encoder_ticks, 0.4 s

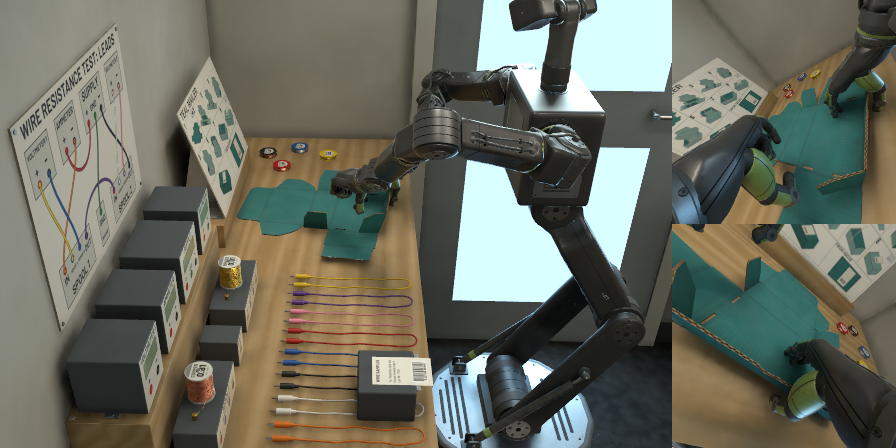R joints 63 52 -91 130 27 -84 91, 399 -174 14, -1 0 -100, 99 -14 -1, 64, tips 15 21 124, 23 106 124, 6 94 121, -12 107 122, -29 104 102. L joints 113 21 -139 105 -17 -10 130, 494 -17 99, 15 -24 -96, -52 81 -28, 29, tips 16 -17 107, 16 -78 108, 6 -43 75, -10 -40 66, -22 -39 59. Torso joints 448. Base. Camera 487 1630 1051, 2 -85 -53, -100 -2 0
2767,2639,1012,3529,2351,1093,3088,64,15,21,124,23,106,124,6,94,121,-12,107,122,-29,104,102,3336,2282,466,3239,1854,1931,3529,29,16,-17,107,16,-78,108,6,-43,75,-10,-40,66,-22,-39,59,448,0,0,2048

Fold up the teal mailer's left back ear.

2758,2636,1005,3507,2378,1116,3074,49,15,24,124,25,103,125,6,91,124,-12,106,122,-29,105,102,3383,2245,422,3390,2054,1672,3493,29,16,-17,107,16,-78,108,7,-43,74,-10,-41,65,-21,-39,60,447,0,0,2048
